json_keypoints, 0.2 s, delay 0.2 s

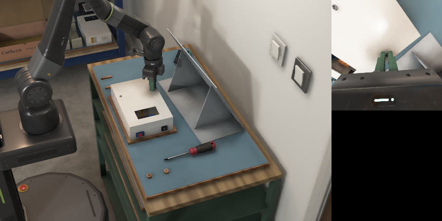R 519 -18 111, 0 0 -100, 63 78 0, 7. Base. Camera 19 -1503 1370, 26 70 -66, 94 -34 1
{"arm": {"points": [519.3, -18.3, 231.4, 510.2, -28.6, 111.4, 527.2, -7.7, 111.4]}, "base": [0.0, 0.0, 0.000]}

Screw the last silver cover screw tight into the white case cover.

{"arm": {"points": [519.0, -18.7, 230.7, 508.5, -19.5, 110.7, 528.9, -17.1, 110.7]}, "base": [-0.1, -0.2, 0.000]}
